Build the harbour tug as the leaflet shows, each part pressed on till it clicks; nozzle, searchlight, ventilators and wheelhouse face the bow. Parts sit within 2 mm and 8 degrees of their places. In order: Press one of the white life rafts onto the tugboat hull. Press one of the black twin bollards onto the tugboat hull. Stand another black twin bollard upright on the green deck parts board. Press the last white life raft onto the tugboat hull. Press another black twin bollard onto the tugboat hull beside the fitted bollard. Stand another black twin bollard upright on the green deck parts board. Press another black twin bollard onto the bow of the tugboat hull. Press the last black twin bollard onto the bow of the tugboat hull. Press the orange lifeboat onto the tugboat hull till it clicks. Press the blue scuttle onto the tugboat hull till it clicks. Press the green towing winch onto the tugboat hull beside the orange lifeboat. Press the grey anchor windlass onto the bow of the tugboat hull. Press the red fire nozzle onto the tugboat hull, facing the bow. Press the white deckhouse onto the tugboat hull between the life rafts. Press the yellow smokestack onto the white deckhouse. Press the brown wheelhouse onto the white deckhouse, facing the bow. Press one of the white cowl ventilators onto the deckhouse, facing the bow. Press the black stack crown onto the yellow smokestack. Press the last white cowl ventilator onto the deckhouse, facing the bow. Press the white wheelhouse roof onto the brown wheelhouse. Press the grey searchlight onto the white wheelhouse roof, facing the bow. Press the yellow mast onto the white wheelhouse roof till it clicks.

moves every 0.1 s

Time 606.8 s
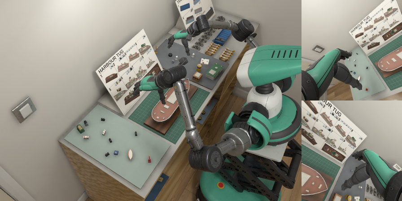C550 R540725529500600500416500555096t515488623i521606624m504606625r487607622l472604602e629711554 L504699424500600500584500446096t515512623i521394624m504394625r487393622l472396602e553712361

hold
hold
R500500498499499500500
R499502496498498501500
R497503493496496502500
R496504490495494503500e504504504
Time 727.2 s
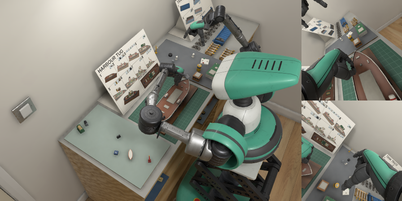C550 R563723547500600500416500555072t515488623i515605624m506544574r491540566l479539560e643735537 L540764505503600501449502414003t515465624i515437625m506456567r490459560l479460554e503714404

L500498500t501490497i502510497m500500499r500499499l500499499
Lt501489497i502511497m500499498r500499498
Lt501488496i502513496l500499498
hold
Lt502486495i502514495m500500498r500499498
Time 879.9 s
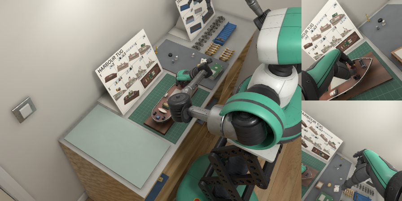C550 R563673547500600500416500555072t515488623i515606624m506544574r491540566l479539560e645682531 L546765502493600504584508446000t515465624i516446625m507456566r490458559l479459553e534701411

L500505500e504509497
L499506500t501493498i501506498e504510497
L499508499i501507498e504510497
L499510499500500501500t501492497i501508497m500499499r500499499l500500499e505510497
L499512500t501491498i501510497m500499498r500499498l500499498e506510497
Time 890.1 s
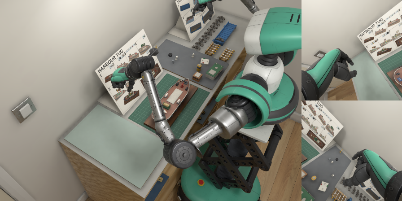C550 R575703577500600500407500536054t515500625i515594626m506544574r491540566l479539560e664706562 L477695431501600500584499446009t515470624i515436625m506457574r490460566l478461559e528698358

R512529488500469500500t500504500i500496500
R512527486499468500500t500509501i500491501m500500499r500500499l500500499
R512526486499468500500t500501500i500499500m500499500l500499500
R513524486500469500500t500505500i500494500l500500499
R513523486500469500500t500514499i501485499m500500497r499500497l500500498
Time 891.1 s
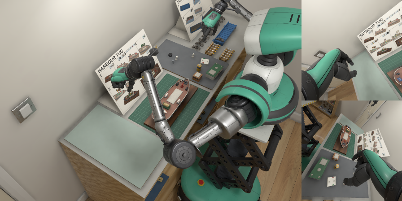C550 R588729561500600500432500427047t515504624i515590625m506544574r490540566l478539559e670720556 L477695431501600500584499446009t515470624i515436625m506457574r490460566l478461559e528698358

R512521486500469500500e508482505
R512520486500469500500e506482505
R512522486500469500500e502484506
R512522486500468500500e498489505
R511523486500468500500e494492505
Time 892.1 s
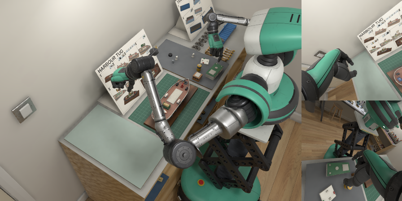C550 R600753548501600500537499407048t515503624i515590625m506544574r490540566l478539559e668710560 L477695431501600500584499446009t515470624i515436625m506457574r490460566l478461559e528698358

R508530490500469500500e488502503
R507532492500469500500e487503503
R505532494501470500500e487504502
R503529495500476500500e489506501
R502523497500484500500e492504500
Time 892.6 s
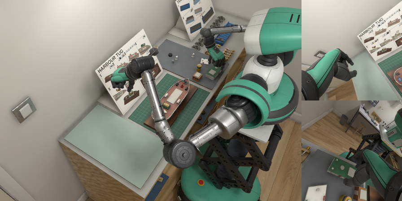C550 R603768544501600500575499433048t515503624i515590625m506544574r490540566l478539559e662712561 L477695431501600500584499446009t515470624i515436625m506457574r490460566l478461559e528698358

R501514499500492500500e496502500
hold
hold
hold
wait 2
R500504501t500507500i500494500
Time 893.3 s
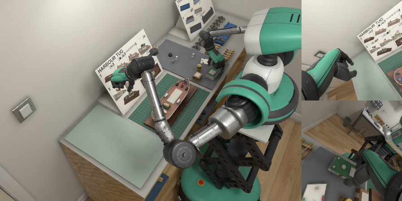C550 R603771544501600500579499439048t515503624i515590625m506544574r490540566l478539559e661712561 L477695431501600500584499446009t515470624i515436625m506457574r490460566l478461559e528698358

R501508502501501500500
R501512502i500494500
R501512501t500505500i500494500
R500510500t500505500i500495500
R500506500i500495500
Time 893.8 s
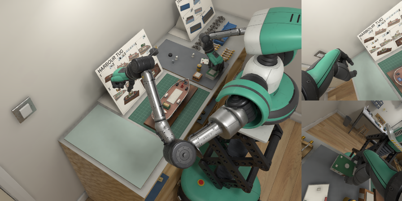C550 R603777545501600501579499438036t515512624i515582625m506544574r490540566l478539559e661714561 L477695431501600500584499446009t515470624i515436625m506457574r490460566l478461559e528698358

R500503500i500495500
Rt500514499i501485498m500500497r500500498l501500498
Rt501525496i502475495r500500497
Rt502528495i503472494m500500497l501500497
Rt502530493i503471493m500500497r500500497
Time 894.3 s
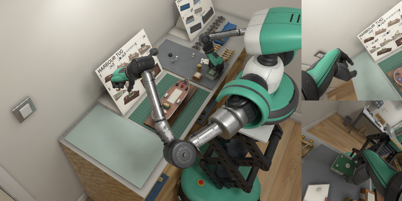C550 R603777545501600501579499438032t515514624i515579625m506544572r490540564l479539558e661714560 L477695431501600500584499446009t515470624i515436625m506457574r490460566l478461559e528698358

Rm500500497r500500497l501500497
Rm500500497
Rm500500497r500500497l500500498
R500499500m500500497l500500498
R498491499500501501500
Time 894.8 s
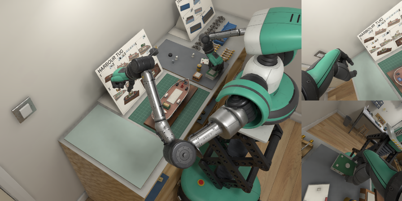C550 R603777545501600501579499438032t515515624i514579625m506544567r490540559l479539554e661714560 L477695431501600500584499446009t515470624i515436625m506457574r490460566l478461559e528698358

R496482496500504501500m500500497r500501498l500501498
R489476491500514500500
R482474486500524500500
R476476483499530500500m500501499r500501499l500501499
R473480482499531500500
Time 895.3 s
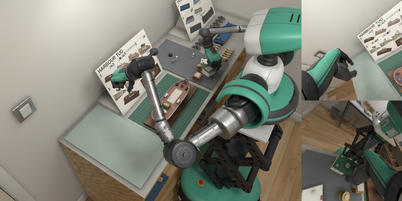C550 R596767540501600501558500418032t515515624i514579625m506544564r490541557l478540552e660713561 L477695431501600500584499446009t515470624i515436625m506457574r490460566l478461559e528698358

R472485483499531500500
R472487484500531500500i504470493r499501499l500501499
R472488486500531501500
R473489486500531501500
R473491486499531501500
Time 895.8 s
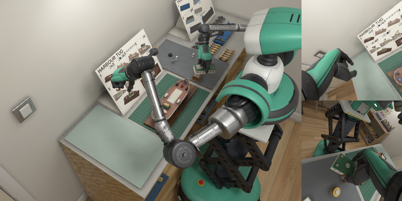C550 R582760532501600501507501400032t515515624i514579625m506545563r490542556l478542551e658714561 L477695431501600500584499446009t515470624i515436625m506457574r490460566l478461559e528698358

R473492486499531501500
R473492486500532501500e502497501
R474493485500532501500
R475493484500531501500
R476493483500531501500
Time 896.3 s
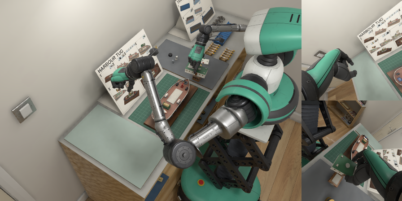C550 R569756524501600501453501412032t515515624i514579625m506545563r490542556l478542551e658714561 L477695431501600500584499446009t515470624i515436625m506457574r490460566l478461559e528698358

R477494482500531501500
R478495480500531501500
R479495479500531501500
R479494478500532501500
R481495476500531501500
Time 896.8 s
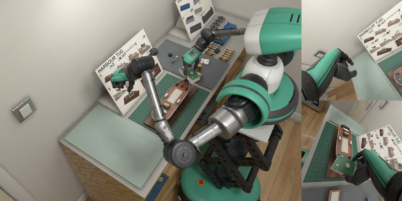C550 R559754516501600500417501445032t515515624i514579625m506545563r490542556l478542551e653717560 L477695431501600500584499446009t515470624i515436625m506457574r490460566l478461559e528698358

R482496474500531501500
R483496473501531501500
R483496472501531501500
R482496471501531501500
R482497470500531500500
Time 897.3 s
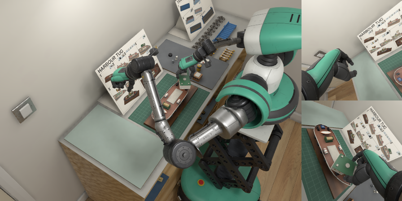C550 R549752501500600500400500502032t515515624i514579625m506545563r490542556l478542551e635728554 L477695431501600500584499446009t515470624i515436625m506457574r490460566l478461559e528698358

R480498469500532500500
R479500469501531500500
R479503471501528500500
R480506475501524500500
R486512484501515500500
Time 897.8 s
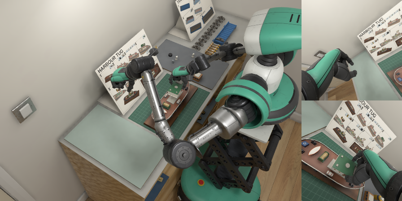C550 R538753487500600500414500550032t515515624i514579625m506545563r490542556l478542551e611736535 L477695431501600500584499446009t515470624i515436625m506457574r490460566l478461559e528698358

R493518493
R499521499t501529493r500501499
R501518501e506503503
R501511500
R500504500
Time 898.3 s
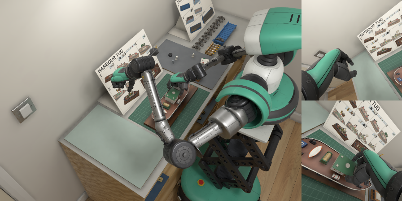C550 R537761485500600500416500555032t514515624i514579625m506545563r490543556l478542550e611738533 L477695432501600500584499446009t515470624i515436625m506457574r490460566l478461559e528698358

hold
hold
R501502499
R501504499499501501500
R501505499
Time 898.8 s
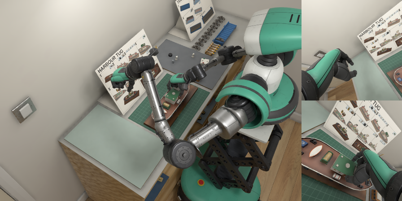C550 R537762485500600500416500555032t514515624i514579625m506545563r490543556l478542550e611738533 L477695431501600500584499446009t515470624i515436625m506457574r490460566l478461559e528698358

R500505500
R500505500
R500505500
R500505500
R500507500
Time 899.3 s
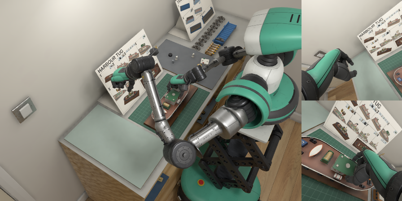C550 R537764484499600500417499555032t514515624i514579625m506545563r490543556l478542550e612739533 L477695431501600500584499446009t515470624i515436625m506457574r490460566l478461559e528698358

R500510500
R500512500
R500512501
hold
hold
R500507500t502515498i502485498
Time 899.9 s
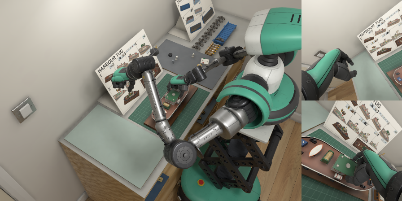C550 R536765484498600500417499555032t513514624i514579625m506545563r490543556l478542550e612739533 L477695431501600500584499446009t515470624i515436625m506457574r490460566l478461559e528698358

R501504500t500501500i500500501
R501501500t500499500i500501500
R501499500t500499500i500501500
Rt500498500i500501500
R500496500t500498500i500502500
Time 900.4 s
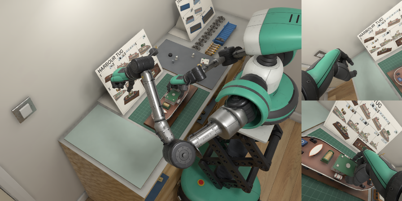C550 R537764484499600500417500555036t513512624i514582625m506545563r490543556l478542550e612739533 L477695431501600500584499446009t515470624i515436625m506457574r490460566l478461559e528698358

R500490500t501494500i501506500m500499504r500499504l500499503
R501485501t501496500i501505500m500499507r500499503
R505484508500498500500i501502500m500498507r500498507l501498506
R509486518500496500500t501500500m500500506r500499504l501499503
R514489533501493499500t501500501m500500504l501498504e525489530
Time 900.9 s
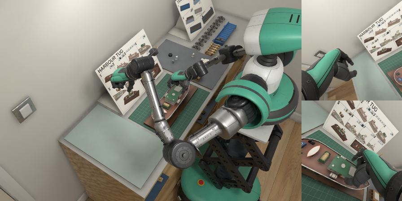C550 R538758488499600500415499553042t514507624i515586625m506543571r490541562l478540556e613738536 L477695431501600500584499446009t515470624i515436625m506457574r490460566l478461559e528698358

R517493547500489499500m500501503r500500502l501499503e540484539
R518496557500484499500r500500502e554480543
R519500562500481500500r500500502e563476540
R522501562500480500500r500500502l500500501e568469535
R527503559500480500500e571463528
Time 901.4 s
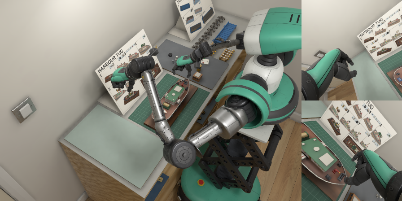C550 R548757516501600500404500528042t515507625i515586625m506544574r490541565l479539559e640727555 L477695432501600500584499446009t515470624i515436625m506457574r490460566l478461559e528698358

R536505554500480500500e573455519
R543508549500480500500
R548510545500480500500
R548513541500481500500
R542514538499484500500
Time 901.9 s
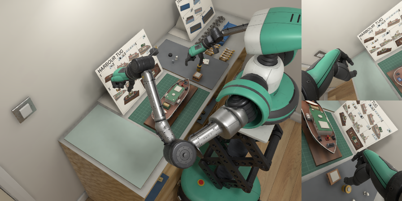C550 R567760538501600501400501496042t515507625i515586625m506544574r490541565l479539559e674701560 L477695432501600500584499446009t515470624i515436625m506457574r490460566l478461559e528698358

R532515534499488500500
R521517525500492500500
R512516515500495499500
R505510507
R502504502
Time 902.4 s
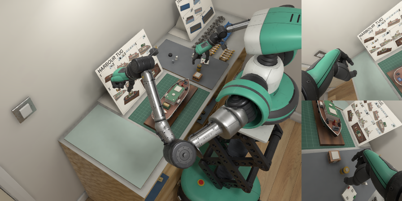C550 R579768551501600500402501479042t515507625i515586625m506544574r490541565l479539559e681692558 L477695431501600500584499446009t515470624i515436625m506457574r490460566l478461559e528698358

hold
hold
R501505499t500501500i500496500
R501510499t500503500i500494500
R502515499i500494500
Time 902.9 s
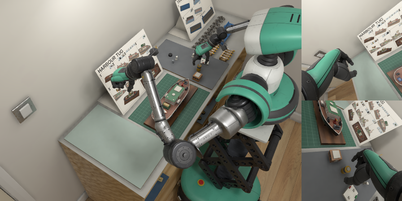C550 R580770551501600500402501479040t515508625i515583625m506544574r490541565l479539559e681692558 L477695431501600500584499446009t515470624i515436625m506457574r490460566l478461559e528698358

R501515500t500503500i500495500
R501512500t500503500i500495500
R500508500t500503500i500495500
R500504500t500503500i500495500
Rt500504500i500495500
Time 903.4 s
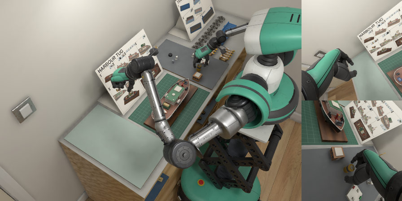C550 R580776551501600500402501479031t515513625i515575625m506544574r490541565l479539559e680695559 L477695431501600500584499446009t515470624i515436625m506457574r490460566l478461559e528698358

Rt500504500i500496500
Rt500505500i500496500
Rt500505500i500496500
Rt500505500i500496500
Rt500505500i500496500
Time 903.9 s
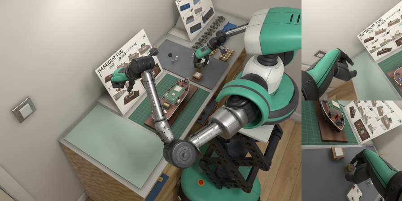C550 R580776551501600500402501479023t515519625i515569625m506544574r490541565l479539559e680695559 L477695431501600500584499446009t515470624i515436625m506457574r490460566l478461559e528698358

Rt500505500i500496500
Rt500505500i500495500
Rt500505500i500495500
Rt500506500i500495500
Rt500502500i500499500
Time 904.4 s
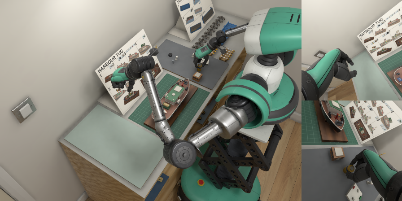C550 R580776551501600500402501479013t515525625i515564626m506544574r490541565l479539559e680695559 L477695431501600500584499446009t515470624i515436625m506457574r490460566l478461559e528698358

Rt500507498i501493498m500500499
Rt501513496i502488496m500500497r500500497l501501498
Rt501516495i502484494
Rm500500497r500500497l501500497
R500498500t501516496m500500497r500500497l500500498
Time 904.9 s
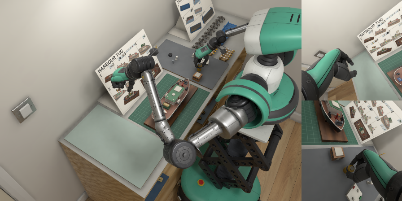C550 R580776551501600500402501479011t515527624i515562625m507544571r490541563l479539557e680695559 L477695431501600500584499446009t515470624i515436625m506457574r490460566l478461559e528698358

R499491499500499500500m500500497l500500498
R498482496m500500497r500500497l500500498
R492471487500497500500
R485465476500495500500m500500497r500501497l500501498
R477465464500494500500
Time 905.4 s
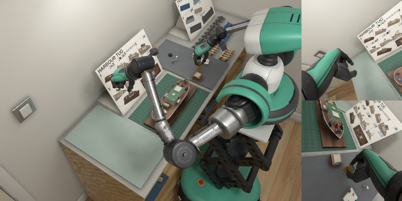C550 R577765546501600501403501475011t515527624i515562625m507544567r490541559l479540554e679694559 L477695431501600500584499446009t515470624i515436625m506457574r490460566l478461559e528698358

R471469455500493500500m500500497r500501497l500501498
R467474450500491500500
R465479448500491500500e452541506
R465484447500491500500m500501498r500501499l500501499e445537503
R464487446500491500500
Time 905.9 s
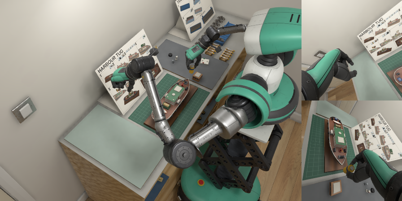C550 R560753521501600501408501461011t515527624i515562625m507544563r490542556l478541552e659712562 L477695432501600500584499446009t515470624i515436625m506457574r490460566l478461559e528698358

R464490445500491500500
R464492445500491500500
R465495446500492500500
R466497447500492501500
R470501453499493501500
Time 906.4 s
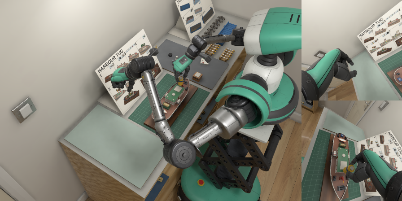C550 R542750494501600501415502448012t515527624i515562625m507545562r490543556l478542551e627724554 L477695431501600500584499446009t515470624i515436625m506457574r490460566l478461559e528698358

R475504461499495501500
R483507473500497501500
R490507484500498501500
R496506493
hold
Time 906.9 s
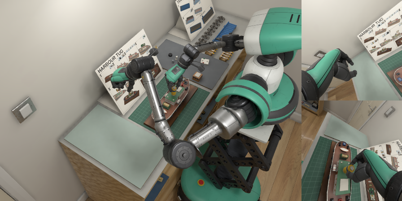C550 R534753481501600501418501443012t515527624i515562625m507545562r490543556l478542551e615727546 L477695431501600500584499446009t515470624i515436625m506457574r490460566l478461559e528698358

hold
hold
R500501501
R501502501
R501504501
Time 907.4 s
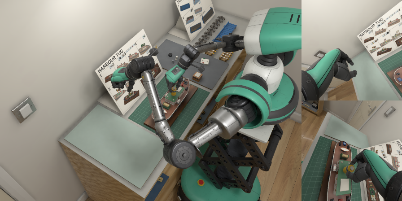C550 R534753481501600501418501443012t515527624i515562625m507545562r490543556l478542551e615727547 L477695431501600500584499446009t515470624i515436625m506457574r490460566l478461559e528698358

R501504500
R500504500t502517495
R500503500
hold
hold
Rt502519495i503482494m500500501
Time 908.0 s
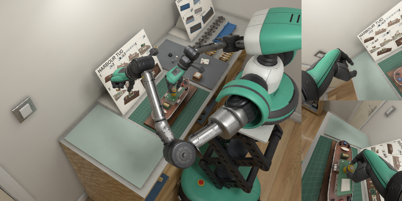C550 R534755481500600501418501443011t515527624i515562625m507545562r490543556l478542551e616728547 L477695431501600500584499446009t515470624i515436625m506457574r490460566l478461559e528698358

R500501500t504527491i505474490
R500502500t504528490i505473489
R500503500
R500505500501500499500t503528490
R500507500
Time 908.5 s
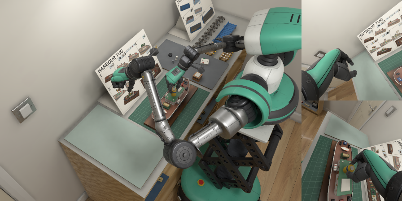C550 R534755481501600501418501443011t515528624i515562625m507545563r490543556l478542551e616728546 L477695431501600500584499446009t515470624i515436625m506457574r490460566l478461559e528698358

R500510500
R500511501
R500511501
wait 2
R500507501t501515496i502486495
R501504501t500501500i500500501
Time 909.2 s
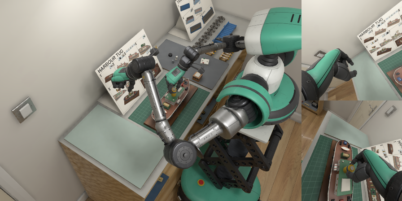C550 R534755481500600501418501443011t515527624i515562625m507545563r490543556l478542551e616728546 L477695431501600500584499446009t515470624i515436625m506457574r490460566l478461559e528698358

R501501501t500499500i500501500
R501500501t500498500i500501500
R501498501t500498500i500501499
R501496501t500497500i500502500
R501489500t500493500i500509500m500498503r500500503l500499501
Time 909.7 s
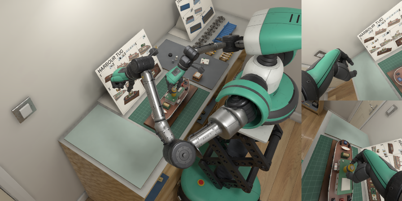C550 R534755481501600501418502443016t515525624i515566625m507545563r490543556l478542551e616728547 L477695431501600500584499446009t515470624i515436625m506457574r490460566l478461559e528698358

R501483501t500488500i500516499m500500504r500499504l501498505
R506482507500497500500t500487500i500517499m500498508r500497504l500499504
R512486515499492500500i500510500m499499507r500498505l500499503
R520491525499483500500m499500506r500500504l500500502
R525496532499474500500r500500504
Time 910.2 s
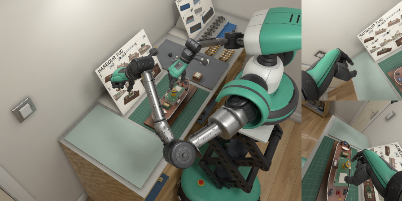C550 R539748487501600501425501434038t515511624i515584625m506543572r490540563l478540556e620724551 L477695431501600500584499446009t515470624i515436625m506457574r490460566l478461559e528698358

R527500534500469500500l501500502
R526503533500468500500m500500501r500500502
R524505531500468500500l500500502
R523506530499468499500
R523508529499468499500
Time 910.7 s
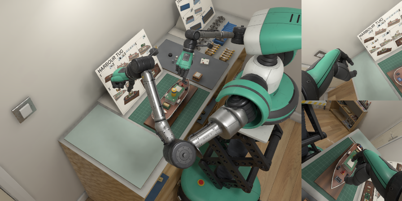C550 R552749503500600501471501404039t515510624i515584625m506544574r490540566l478540559e630721557 L477695431501600500584499446009t515470624i515436625m506457574r490460566l478461559e528698358

R523509529500467499500
R523510528501467499500
R522511528500468499500l501499501e499494503
R522512527500468499500
R522514528501468499500
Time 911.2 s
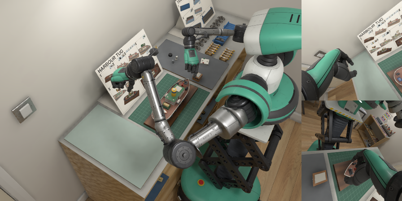C550 R562754516500600500521500402039t515510624i515584625m506544574r490541566l479539559e632719558 L477695431501600500584499446009t515470624i515436625m506457574r490460566l478461559e528698358

R522517528501467499500e500488505
R522520527501468499500e501480508
R521524526500469499500e500477509
R519528523500471499500e499481507
R513527517500477500500e497491503
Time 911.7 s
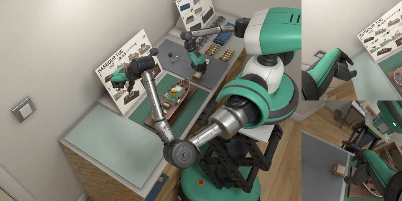C550 R573764530501600500570499428039t515510624i515584625m506544574r490540566l479539560e632711561 L477695431501600500584499446009t515470624i515436625m506457574r490460566l478461559e528698358

R506522509501485500500e497500499
R502513503
hold
R500500500500500500500
hold
hold
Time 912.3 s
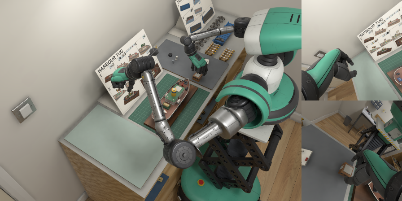C550 R576771533501600500582499442039t515510624i515584625m506544574r490540566l479539560e631711561 L477695431501600500584499446009t515470624i515436625m506457574r490460566l478461559e528698358

R500505499t500503500i500497500
R499509498t500505500i500495500
R499513498i500495500
R499513499t500504500i500495500
R500512500t500504500i500495500
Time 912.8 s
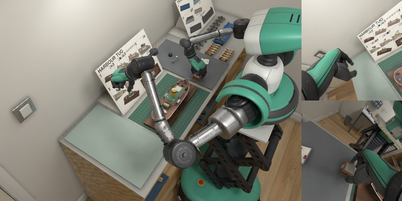C550 R575776533501600500582499442031t515514624i515578625m506544574r490540566l479539560e630713560 L477695431501600500584499446009t515470624i515436625m506457574r490460566l478461559e528698358

R501508500i500495500
Rt500504500i500495500
Rt500504500i500495500
R500500500t500499500i500499500
Rt500510499i501490498m500500499r500500499l500500499
Rt501521496i502479495m500500497r500500497l500500497
Rt502529492i503472491l501500497
